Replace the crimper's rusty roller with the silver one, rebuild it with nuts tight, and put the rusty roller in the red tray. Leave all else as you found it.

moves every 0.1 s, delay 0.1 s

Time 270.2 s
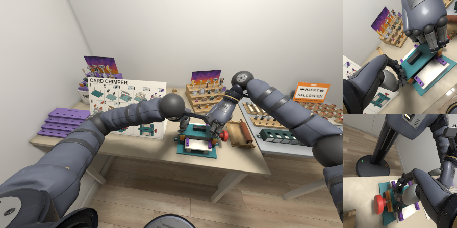C542 R550597330500600500428500431018t516531624i524563625m506563625r489543556l478542551e605565285 L513598335500600500464500407018t515471625i524438625m506436625r490457557l478458551e431581324

R501503501500500501500 L500503501500500498500t500497499i500503500m500501500r500501501l500500501
R501504501 L500504501500500498500r500501502l500501502
R501504500500500501500 L500504500r500501503
R500504499 L500503499r500501502l501501502
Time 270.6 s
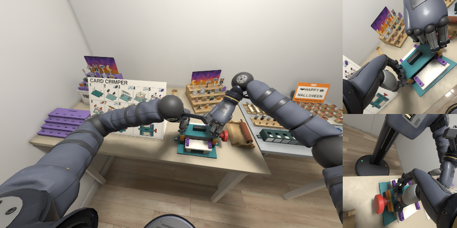C542 R550599331498600500428499431017t516531624i524563625m506562624r489543556l478542551e605566285 L513599335502600500464501407019t515471624i524438626m506436625r490458559l478459553e429582323

R500503500 L500503499t501497499i499502499m501500500r500501502
R500503500 L500503500t501498500r500501502l501500502
R500503500 L500503500i499501499r500501502l500500502
R500503500 L500502500t501495499i499503499m499501499
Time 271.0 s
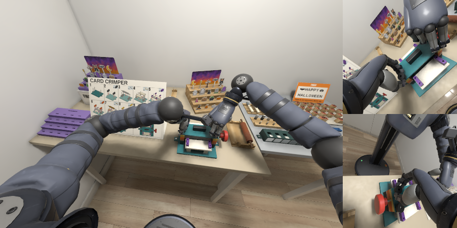C542 R550600331498600500428499431017t516531624i524563625m506563624r489543556l478542551e605567285 L513600335502600500464501407020t515472625i523438625m507436625r490459561l479460555e429583323

Lt501493498m499502499r500500499l500500499
Li500504499r500499498
Lt501491498i500506499m500504499r500499498l500499498
Lt501489497i499507498m500505498r500499497l500499498
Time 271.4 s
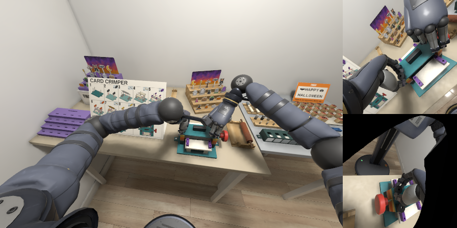C542 R550601331498600500428499431017t516531624i524563625m506563624r489543556l478542551e605567285 L513601335502600500464501407019t515471624i524438626m506436625r490459560l478460554e429583323

R500500500 L500501500t501488497i499507498m500506498l500499498
R500502500500500498500 L500502500499500502500t501490497i499506498m500505498r500499497l500499498
R500502499500513498500 L500503500499514503500t500491498i499505498m500504499
R500501498500537499500t501515496i498492498e526502478 L499502501500538502500t500492498m500503499l500500499
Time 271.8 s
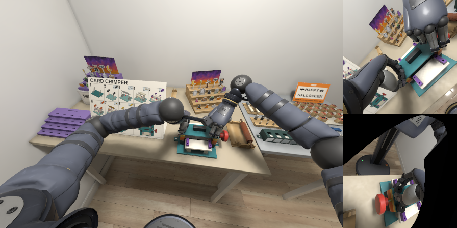C542 R551602330500600500423500436017t516531624i524564625m506563624r489543556l478542551e606568284 L513601335500600499456499410018t516471624i524439625m506437624r490458557l478458552e428583323

R500500498500552500500 L498500501500552500500i499504499
R499500498500554500500t502518494i498491497m500492497 L498500501500553499500t499490498e469490492
R499500499500552501500t503521492i499490496m500490496 L499501502500552499500t499488497i499507498m500504499
R499500499500551501500t504521493i499490497 L500501502500550499500t498489497r499499499
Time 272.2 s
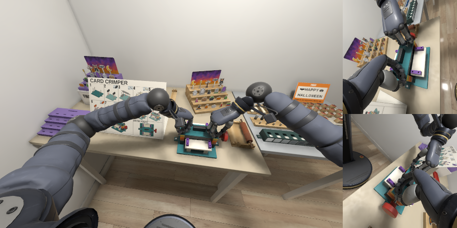C542 R550602330501600500400501509017t514531624i523562624m506563624r489543556l478542551e620568270 L513602336499600500406499467018t517470624i524438625m506437625r490457556l478458551e416580320

R499500499500550500500 L500500502500549499500t498491497i499506498m500503499
R498500500500548500500 L500501502500548499500t497493498i499505499m500502500
R498500500501546501500t505519493i498492497m499491496 L501501502500547500500i499504499
R498500500501546500500t503513496i499495498m500494498e498514499 L501500501500547500500t498496499i499503499m500501500
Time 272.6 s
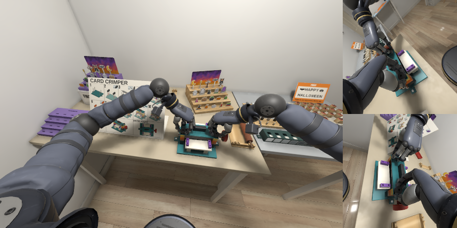C542 R550602330500600500432500573017t514531624i524562624m506563624r489543556l478542551e626566261 L513602336499600500407499538018t517471624i524438626m506437625r490457556l478458551e423579323

R498501500500549500500t501503500i500499500m500499500e485535511 L501501501500550500500t500499500i500501500
R498500501500549500500t500499500i500501500m501501500e480531519 L501501501500550500500t500501500i500499500m500499500
R498500501500532500500t500498500i500502500m500502500 L501500501499532500500t500502500i500498500m500497500
R499500500500509500500t501497500i500504500m500503500 L500500500499508500500t499503500i500497500m500496500
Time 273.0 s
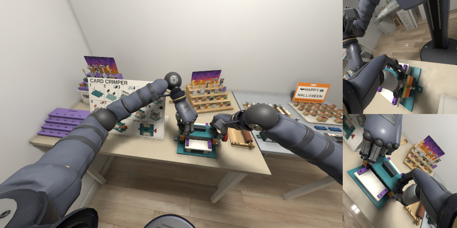C542 R550602330500600500488500599021t512528624i524564625m506564625r489543556l478542551e620576266 L514602336500600500448500585022t518473625i524436626m506436625r490457556l478458551e437576327

R499500499500481500500t501497500i500504500m500504500 L499500500500481501500t499504500i500494500m500495500r500501501l500500501
R499500499500459499500i500502500 L499500500501459501500t498503500r500502504l501502503
R500500499500451500500t501498500i500501500m500502500r500498502l500499502 L499500500501451500500r500501503l500501503
R501499500500450500500i500502500r500499504l500499503 L499500500500451500500m500499500r500501506l501501505
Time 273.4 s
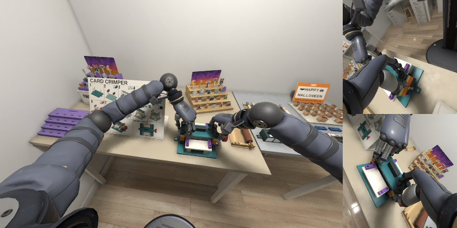C542 R550602330501600499443501582028t513525624i524567625m506568625r490543556l478542552e624576262 L514602336499600501414499551031t516476625i524430626m506431625r490458559l478460554e426579324

R501499500501450501500t501499500m500501500r500498507l501498505 L499500500500450499500t499500500
R501499500500449501500l501499503 L499500500500449499500r500500504
R501500500500448500500i500501500r500500504l500500503 L499500499499449500500r500500502l500500502e492516491
R501500501500447500500i500501501r500500502l500500502 L499500499499447500500r500500502e510529493
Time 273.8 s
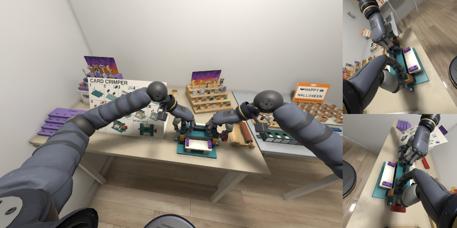C542 R550602330501600500402501520030t514524624i524569625m506569625r490541563l478540556e619576268 L513602336499600500403499477031t515476625i524430626m507430625r490459564l478460558e417582320

R501500501500445500500t501503501i500499501m500497501r500499503l501499503e473493534 L500500500500444500500t500496500i499505500m500503500r500501502l501501502
R501500500500442500500t501504500i500497500m500496500 L500500500500442500500t500494500i499506500m500505500e529510505
R500500500500444500500t500505500i500495500m500495500e468482534 L500500499500444500500i500506500m500505500
R500500500500463500500t500501500i500499500m500499500e480481522 L500500499500463500500t500497499i500503499m500501499
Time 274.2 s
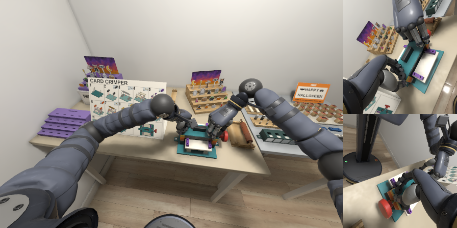C542 R551602330500600500420500440024t515527624i524567625m506565625r490540566l479539559e607571283 L513602336501600499452500412022t515472625i524435626m506435625r490460566l479461560e428589320

R501499500500489500500t500506498i499498499m500498499r500500499 L500499500501489501500t501490497i499505498m500503498r500500499l500500498
R500500499500520499500t501515495i499494498m500494497r500500497l500500498 L500500500500520502500t502481494i499509497m499507497r500500497
R499501499500545499500t501518495i499493498m499493497l501500497 L500500500500545502500t502483495i499508498l501500497
R499500499501556500500t502518494i499494498m499492497r500500497 L500500501500556500500t502481494i499509497r500500497
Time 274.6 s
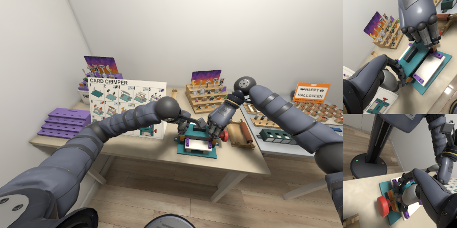C542 R551602330501600500409501458018t515530623i523563624m506564624r490540564l479539557e611570279 L513602335499600500435499424017t515470624i524437625m506439623r490460563l479461558e424588320

R499499499501558500500t503521493i499494498m499491496r500500497l501501497 L501500501499557500500t502479492i498512496m500505498r500500497l501499497
R498499500500556500500t503522492i499493498m500490496 L501500501499555500500t502478492m500506498e490489501
R498500500500553501500t503523492i499492498m500489496r500500497l500500498 L501499501500553499500r500500497l500500498
R498500500501551501500r500501497l500500498 L501499500500551499500l500500498
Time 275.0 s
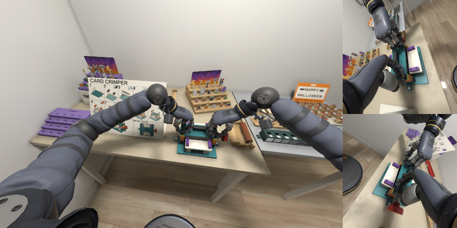C542 R550602330501600499408501540017t515531624i523562624m506563624r490540560l479540554e623571265 L513602336499600500400499497016t515469624i524437625m506439623r490460560l479460555e419584320

R498500500501548500500l500500498e507505487 L501500500499549499500t502479493m500505498r500499497l500500498
R498500501501548500500t502518494i499494498m500492497e495523498 L501500500499549500500t501485495i499509497m500504498
R498500501500551500500t501506498i500498499m500497499r500500501l500500501e485532509 L501500500500552500500t500495498i500503499m500501499r500500501l500500501
R499500501500552500500t500499500i500501500m500501500 L501500499500552500500t500501500i500499500m500499500
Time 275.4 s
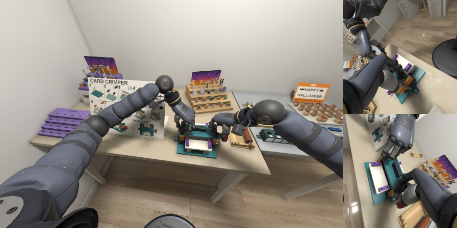C542 R550602330500600499459501591018t514531624i523562624m506564625r490541558l478540553e622578263 L513602336500600501426499567017t515470624i524437625m506439623r490459558l479460553e431581325

R499500502501536500500t501498500i500502500m500502500r500499501 L500499499499535500500t500502500i500498500m500498500
R499499501501512499500t501497500i500504500m500503500 L500499500499511501500t499503500i500497500m500497500
R500500499500482499500i500503500 L499500500500482501500t500503500i500496500m500496500
R500501499499458499500 L499500500501459501500
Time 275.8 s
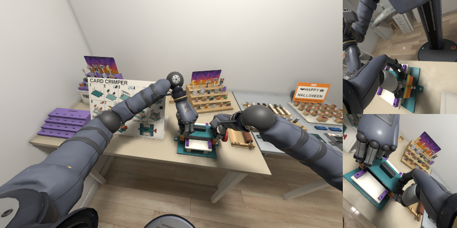C542 R550602330500600500477500597025t515527624i523566624m506567625r490540560l478540554e620579265 L514602336500600500439500579024t515473624i524433625m506436623r490460560l478460554e436580325

R501500499500449500500t500498500i500501501m500502500r500500502l500500502 L498500500500449500500t500502500m500497501r500500502l500500502
R501499499500448501500i500502501 L499500500500448500500m500497501r500501503
R501500500500448500500r500500502 L499500500500448500500t500502500m500497501
R501500501500447500500i500502500r500500502l501500502 L499500499500448500500m500498501r500500502l501500502e480510489
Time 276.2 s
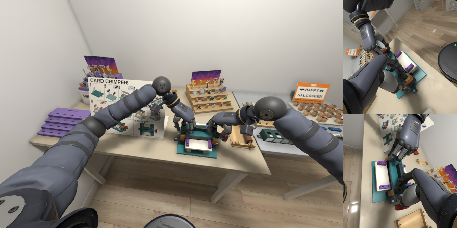C542 R550602330501600499416501554028t515525624i523567625m506569625r490540562l478540556e622578264 L513602336499600500401499514029t515475624i524431625m506432624r490461562l478460556e421583321

R501499500500446501500t500499500r500500502 L499500499500447499500t500501501i500499500r500500502e494519489
R501499500500445501500t500499501m500501501r500500502l500500502 L499500500500445499500r500500502l500500502
R501500500500444500500t500503501i500497501m500496501r500501503l500499503 L499500500500443500500t500496500i500504500m500504500r500499503l500500502
R501500500500442500500e468486537 L500500500500442500500t500494500
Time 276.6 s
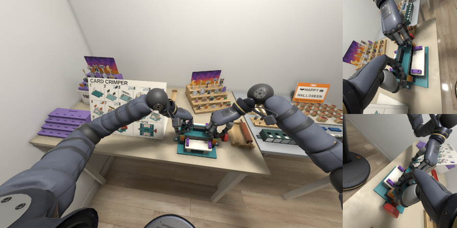C542 R551602330500600500403500474029t515525624i523568625m507569626r490540564l478539558e612577276 L513602336500600500423500437029t515476625i524431625m506432625r490460565l478461558e421589318

R501500500500447500500t500505500i500496500m500495500r500500502e474475531 L500500500500447500500i500505500m500504500
R501500501500468500500t501505499i500498499m500498499e485479518 L500499500500468501500i500501500m500501500
Rt501512496i500495498m500495497r500500498l501501498 L500500499500489501500t502490497i499504499m500503499r500500498l500500499
R500500499t502520494i499492498m499491496r500500497 L500500499500498501500t502481494i499507498m500507497r500500497l501500497
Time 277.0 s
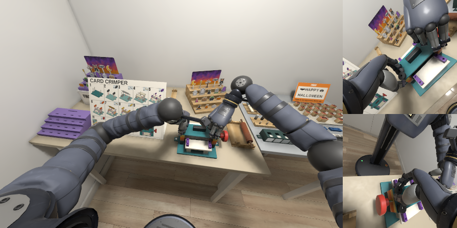C542 R551602330500600500428499430020t515530624i523564625m506565625r490540566l479539559e604570285 L513602336501600500463500407021t514472624i524435625m506436625r490459566l478460559e431590321

Rt501516495i499493498m499492497r500500497l501500497 Lt502487496i499505498m500504498
R500499499500505500500t501518494i499494498m500492497r500500497l500500497 L501500501500506501500t502486496i499507498m500504499r500500497l501499498
R499499499501527499500t502520493i499493498m500491497r500500497 L501500501500527501500t502483494i499509497m500504498r500500497l500500498
R499499499501549499500t503522492i499492497m500490496r500500497l500500498e533504470 L501499501499548500500t502480493m500505498l500500498
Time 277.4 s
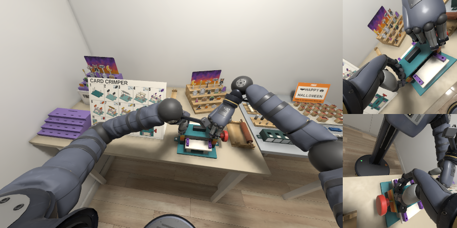C542 R551602330501600500417501444017t515531624i523562625m506564625r490540562l479540556e608571282 L513602335500600500448500415017t514470624i524436625m506439623r490459562l479460556e428589320

R499499499500557500500r500500497l501501498 L501499500499557500500t503478492i498510497m500506498r500500497l500500498
R499499499500556501500t502520493m500491496l501501498 L501499500500557499500l500499498e482497495
R499499499501553501500t502521493m500490496r500501497l500501498 L501499501500554499500t503477492i498513497m500508497r500500497l500499498
R499499500501551501500m500491496l500500498 L501499500500551499500i498513496l500499498
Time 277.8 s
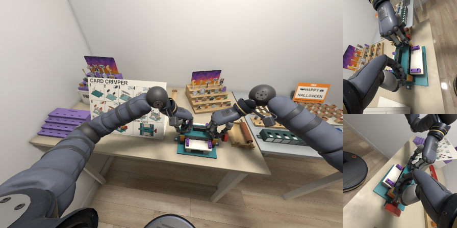C542 R551602330501600500403501524017t514531624i524562624m506563625r490540558l479541553e622571267 L513602336499600500402499482017t515469624i524436625m506439624r490460559l479459553e419587318

R499499500500549501500t502518494i499494499m500492497l500500498 L501499500500549499500r499499498l500499498
R498499500500548500500t503519493i499494498r499501499l500501499 L501500500500548499500t503480493i498510497m500506498
R498500500500548500500t502513496i499496499m500494498e497515499 L501500499500549500500t502487496i499507498m500504499r500499499
R498500501500551500500t501504499i500499499m500498499r500500501l500500501e484536510 L501500499500552500500t500496499i500502499m500501499r501500500l500500501
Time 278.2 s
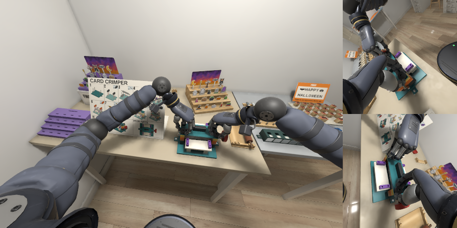C542 R550602330501600500444501583018t514531624i524562624m506564625r490541557l478541551e625572261 L513602336500600500415500552017t515469624i524436625m506439624r490459557l478458551e429585323

R499499501500551500500t500499500i500501500m500501500r501499501e476532519 L501500499500551500500t500501500i500499500m500499500r501501501e537481514
R499499501500534500500t501498500i500502500m500502500 L500499499500532500500t500501500i500498500m500497500r500501501
R499500500500509500500t501498500i500504500m500503500 L499499499501508501500t499502500i500497500m500496500
R500500499500480499500t501498500m500504500 L499500499501480501500t499503500i500496500m500496500e482502497
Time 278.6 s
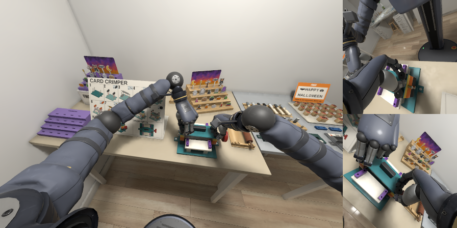C542 R550602330499600500488500599024t513527624i524565624m507566625r491540558l478541552e619581266 L514602336500600500448500585022t515473624i524434625m506436624r491460558l478458552e439580326

R501501499499457499500i500502500m500502500 L499501500500457501500i500497500m500497500
R501500499499449499500t500498500m500501500r500500501l500499501e514483487 L498501501500449500500t500502499r500500501l500501501e462513488
R501500499500450500500t501498500i500502501m500501500r499499502l501498503e509481496 L498500501500450500500t500502500m500498501r500500502l501502503
R501499500500450501500r499501504l501498503 L499499500500450500500m500497501r500499505l500500503
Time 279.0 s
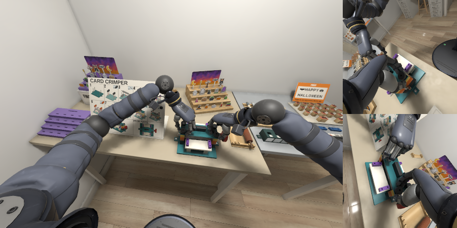C542 R550602330501600500427501569028t514525624i524567625m507569625r491540559l479540554e624575262 L513602336499600500405499532028t515475624i524431625m506433624r491460559l478460553e424583322

R501500500500449501500i500502500r499500504l500499505 L500500499500449500500r500500504l501501505e481511489
R501500500500448501500i500501500r500499503l500500503 L499500499500449499500e492515490
R501500500500446500500i500501500r500499503l500501503 L499500500500447500500r499500502
R501500501500444500500t500504500i500497500m500496500r500500503 L499500500500444500500t501496500i500503500m500503500r499500503l500501502
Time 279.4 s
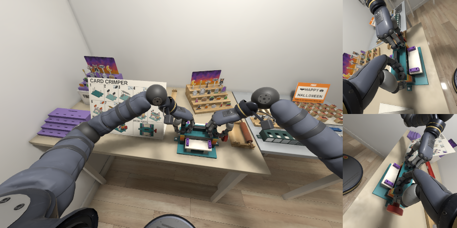C542 R550602330500600500400500497030t515524624i524569625m507569625r490539563l478539558e617575272 L513602336499600499410499456031t514476624i524431625m506431625r490460563l479461558e419588318

R501500501500443500500i500496500 L500500500500442500500t501495500i500504500m500504500r500500503
R501500500500446500500t500504500m500496500e468484534 L500499500500445500500i500504500l500500501
R501500500500466499500t500499500i500501500m499500500 L500499500501465500500t500499500i500501500m500501500
R501499500500492499500t500506499i499499500m500498500 L500500499501492501500t500494499i499502500m500502500r500500499l500500499
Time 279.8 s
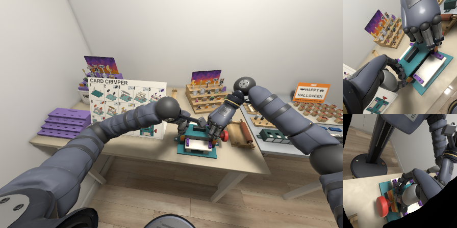C542 R551602330499600500427499432023t515527624i524566625m506565625r490540566l479540559e605571284 L513602335501600500462500408023t515473624i524435625m506435625r490460566l479461560e430589321

R500500499500523499500t501515496i499494499m500493498r500501498l500500498 L500500500500523502500t501485496i499506498m500506498r500500497l500500497
R499501499500547499500t502524492i498489497m500489496r500500497l501500497 L501500501500547501500t502477492i498510497m500509496l501500497
R499501499500556500500t502521493r500500497 L501500501500556500500t502477492i499510497m500508497r500500497l501499497
R499500499500557500500t503522492i499492497m499490495r500500497l501501498e533503463 L501500501500557500500t502477492i499511497m500508497r500500497l501499497
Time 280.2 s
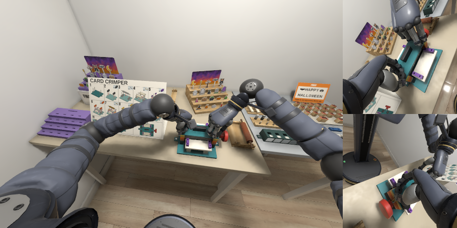C542 R551602330501600500402501481017t515530624i523562624m507563625r490540563l479540557e615574275 L513602336499600500419499442017t515469623i523436625m506438624r490460563l479461557e421587319

R499500500500555500500r500500497l500500498 L501500501499555499500i499512496r500500497e495497499
R499500500501553500500t503524492i499491498m499488496l500500498 L501499500499553499500t502477492r500500497l500500498
R499500500501551501500r500500497l500500498 L501500500500551499500m499508497r500500497l500500498
R498500500500548501500e506507488 L502500499500549499500t502479492i498511497l500500498
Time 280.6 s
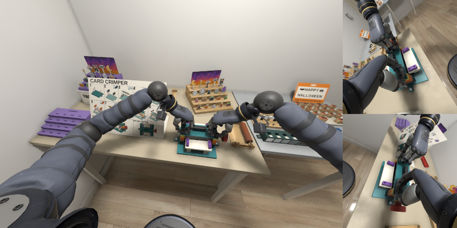C542 R550602330501600500418501558017t515531624i523562625m506563625r490540560l479540554e624572262 L513602336499600500402499518016t515469624i524437625m506438624r490460559l479460554e422586320

R498501500500548500500t502517495i499494498m500492497l500500499e493524500 L501500499500549500500t501485495i498507498m500505498
R499501501500552500500t501505499i500498499m500498499r500500501l500500501e483531510 L501500499500552500500t500495499i500502500m500501500r500500501l500500501
R500500501500552501500t501499500i500501500m500501500 L501500499500551500500t500501500i501499500m501499500
R500500501500533500500t501498500i500503500m500502500 L501500499500533500500t500502500i501498500m500497500e525487508
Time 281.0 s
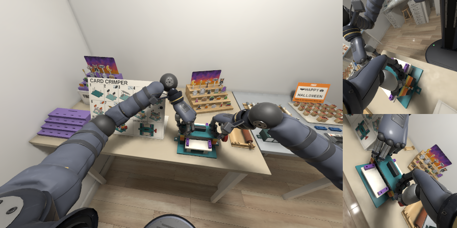C542 R550602330499600500480500598019t514529624i523562625m506564625r490540560l478540554e619582265 L514602336500600500441500581019t515471624i524436625m506438624r491460559l479460553e437582325

R499500500500508499500t501498500i500504500m500503500 L500500499500508501500t500502500i500496500m500496500
R499501499499479499500t501497499i500505500m500504499 L499500500500479501500t500502500i500496500m500496500e479498498
R500501499499457500500i500503500 L499500500500457500500t500502500i500498500
R501500499500449500500t500498500i500502500m500502500r500500502l500500502 L498500500500448500500e461511488
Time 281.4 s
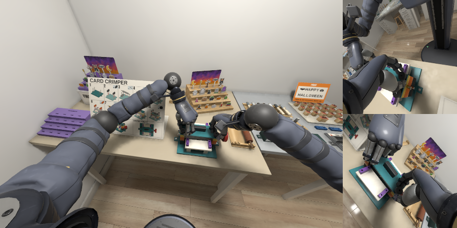C542 R550602330500600499458501591027t515526624i523567625m506568624r490540560l478540554e621581263 L514602336500600500424500566026t515474624i525432625m506434624r491460559l479460554e431580325

R501499499500448500500t500498501i500502501m500501501 L498500500500448500500t500501500m500499500
R501499500500448501500m500501501r500500502 L499500500500448500500t500501500m500498501r500500502l500500502
R501500501500447501500r500500502l500500502 L499500500500447500500t500502500i499499500m500498501r500501503e483514488
R501500500500446500500r500500502 L499500500500446500500m500498501r500500502e497523489
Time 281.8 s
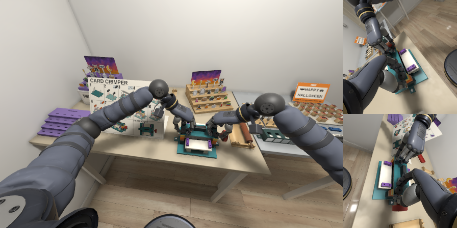C542 R550602330501600500406501534031t515524624i523569626m506569625r490540562l478540557e620579266 L513602336499600500400499492028t515475624i524432625m506432625r491460561l478460555e419585319

R501500500500445500500r500500502 L499500500500445500500r500500502l500500502
R501500500500443500500t500506500i501494500m500495500r500500503l501499502 L499500500500444500500t500496500i500504500m500504500r499499504l501501504
R500500500500442500500e470481536 L500500499500442500500
R500499501500449500500t500505500m500495500e477468530 L500500499500448500500t500496500i500504500m500505500
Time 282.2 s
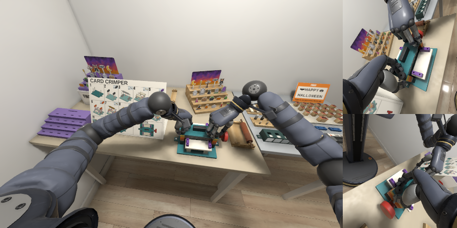C542 R551602330500600500413500451023t515527625i524565626m506566625r490540566l479539559e608575281 L513602336501600499440500420024t515473624i524434625m506434625r490460565l479461559e426590319

R501499501500471500500t500505499i499498499m500499499r500501500 L500499499501470501500t500499500i499500500m500501500r500500501
R501500500500491500500t499502500m500499500 Lt501492498i499503499m500503499r500500499l500500499
Rt499502500i500499500 Lt502482495i499508498m499507497r500500497l500500497
Rt500505499i500498500m500498500 Lt503475491i499513496m499511495
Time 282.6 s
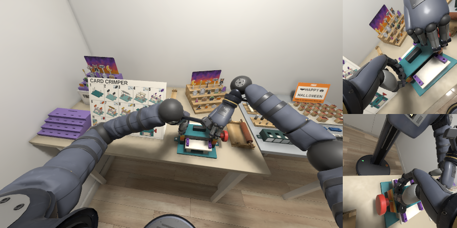C542 R551602330500600500428500430021t515529625i523564625m506565626r490541566l479539559e604570285 L513602335500600500463500407018t515470624i523435625m506438624r490460564l479461558e432590321

Rt501514496i499494499m500494498r500500498l500500498 Lt502477492r500500497l501500497
Rt502517494i499492497m500493496r500500497 Li498513496m500508497r500500497
Rt501512496i499495498m500495497l501500497 Ll501499498
R501501499t501507498i500497499m500497499r500500497 Lr500500497l500499498
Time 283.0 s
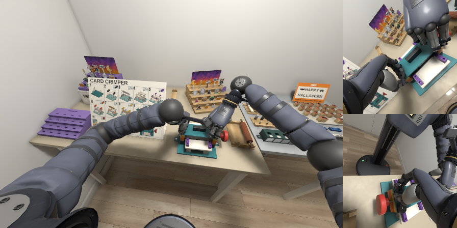C542 R551602330500600500428500431018t515530624i524562625m506564625r490541563l479539557e604570285 L513602335500600500463500407016t515469624i523436625m506439624r490460561l479461555e432590321

Rt501509498m500496499r500500497l501501498 Lt502483494i499509497m500505498l500500498
Rt502515495i499494498m500493497l500500498 Lt501488496i499507498m500502499r500499497l500500498
Rt502517495i499493498m500492497r500500497l500500498 Lt501490497l500499498
Rl500500498 Li499506498r500499498
R500500499500517500500t502517495i499493498m500491497r499501497l500501498e513499490 L500500500499517500500t502488497i499507498r500499499l500499499
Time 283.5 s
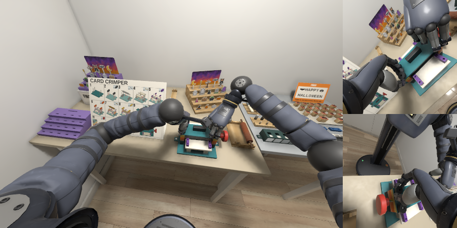C542 R551602330500600500428500431017t515531624i524562625m506564625r491540560l479539554e605570285 L513602335500600500463500407017t515470624i523436625m506439624r490459557l478459552e432590321

R500500499500542499500t502516495m500492497l500501498 L501501501499542500500t502487496m500503499r500499499l500499499
R500500499500555500500t502515495i498494498 L501500500500555500500t502485496i499508498m500504499r500499499
R499500499500557500500t502513497i498495499m500494498r500501499l500501499 L501500500500557499500t502482494i499510497m500505498r499499499
R499500500500555500500t503512497r500501499l500501499e530498465 L501500501500555499500t502478492i498513496m500508497r499499499e490497498
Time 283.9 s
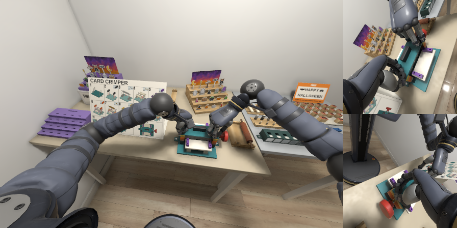C542 R551602330501600500401501485017t515531624i524562625m506564625r490541557l479541552e618572272 L513602336499600500416499446017t515469624i524436625m506439624r490458556l478458551e420588318

R499500500501552501500r500501499 L501500500500552499500
R500500500501550501500t502510498i499496499m500496499r500501499 L501500500500550499500t502480493
R499500500500548501500t501507498i500498499m500497499 L501500500500548500500t502481494i499512497m499506498
R499501500500547500500t501505499m500498499r500501500e502507494 L501500500500548500500t502483495i499510497
